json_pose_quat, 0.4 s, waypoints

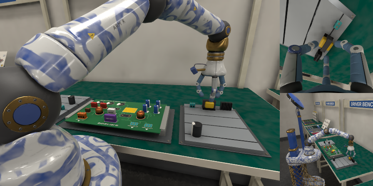R 644 -152 75, 0 0 -100, 93 37 0, 51, tips 0 -33 147, 29 17 146, -29 17 147. Base. Camera 10 -267 299, 75 58 -33, 60 -80 -4
{"arm": {"position": [0.644, -0.152, 0.075], "rotation": [0.001, -0.563, -0.827, -0.001], "gripper": 0.051, "thumb": [0.000, -0.033, 0.147], "index": [0.029, 0.017, 0.146], "middle": [-0.029, 0.017, 0.147]}, "base": [0.000, 0.000, 0.000]}

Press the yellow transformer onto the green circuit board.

{"arm": {"position": [0.645, -0.151, 0.052], "thumb": [0.000, -0.032, 0.147], "index": [0.028, 0.017, 0.146], "middle": [-0.028, 0.016, 0.147]}}
